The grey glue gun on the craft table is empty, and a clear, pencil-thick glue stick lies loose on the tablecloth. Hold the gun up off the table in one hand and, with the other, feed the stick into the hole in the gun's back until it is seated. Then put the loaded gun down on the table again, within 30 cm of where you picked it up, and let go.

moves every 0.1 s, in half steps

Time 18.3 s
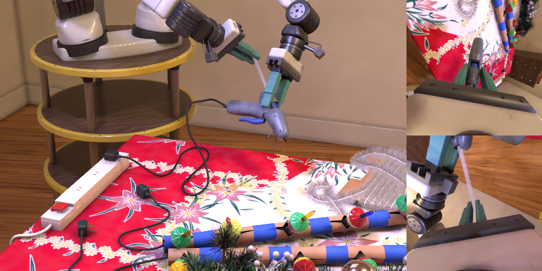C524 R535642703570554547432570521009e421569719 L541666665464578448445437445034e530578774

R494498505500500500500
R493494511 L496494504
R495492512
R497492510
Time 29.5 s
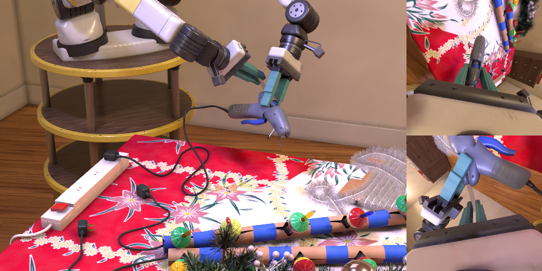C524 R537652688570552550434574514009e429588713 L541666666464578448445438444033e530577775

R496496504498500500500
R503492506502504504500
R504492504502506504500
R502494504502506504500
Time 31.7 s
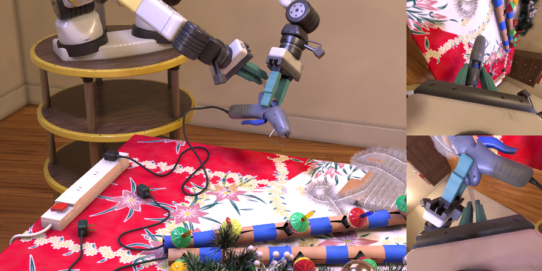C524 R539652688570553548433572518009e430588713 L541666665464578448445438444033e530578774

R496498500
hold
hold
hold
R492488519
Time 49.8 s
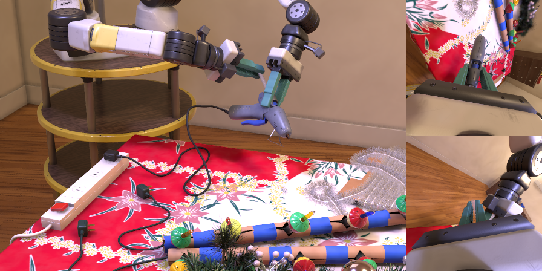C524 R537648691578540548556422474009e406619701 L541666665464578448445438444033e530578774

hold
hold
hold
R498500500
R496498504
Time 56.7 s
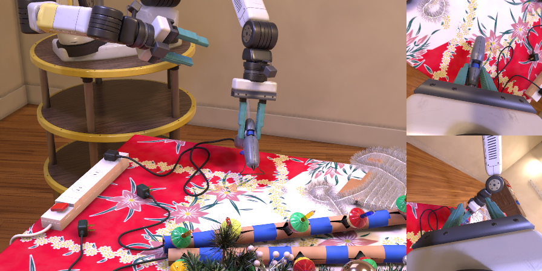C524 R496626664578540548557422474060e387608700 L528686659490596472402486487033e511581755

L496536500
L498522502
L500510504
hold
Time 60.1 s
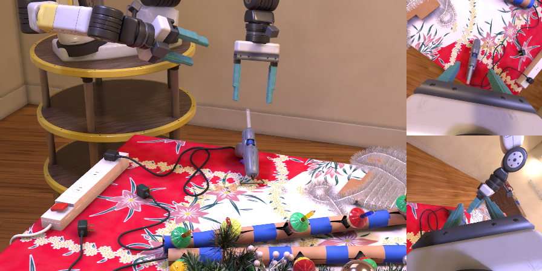C524 R496626665578540548557422474060e387608700 L530660667491596472402487487078e510564765

hold
L500496502500500500503
hold
hold
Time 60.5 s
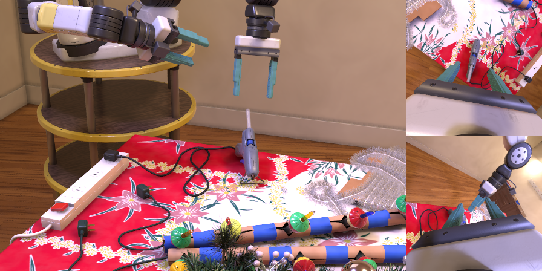C524 R496626665578540548557422474060e387608700 L531658668491596473402487487080e509563766

hold
hold
hold
hold
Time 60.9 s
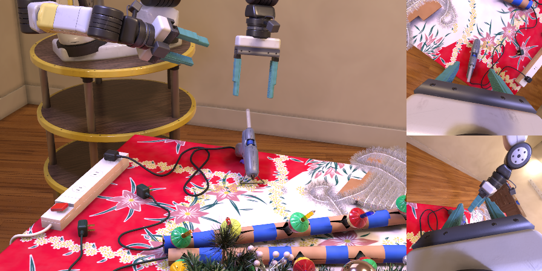C524 R496626665578540548557422474060e387608700 L531658668491596473402487487081e509563766

hold
hold
hold
hold
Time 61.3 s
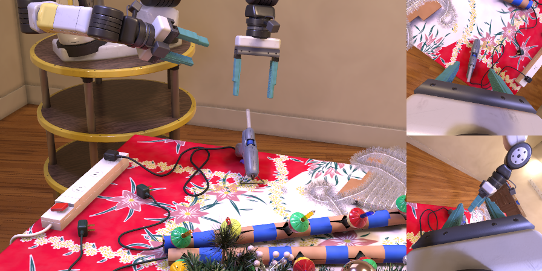C524 R496626665578540548557422474060e387608700 L531658668491596473402487487081e509563766

done
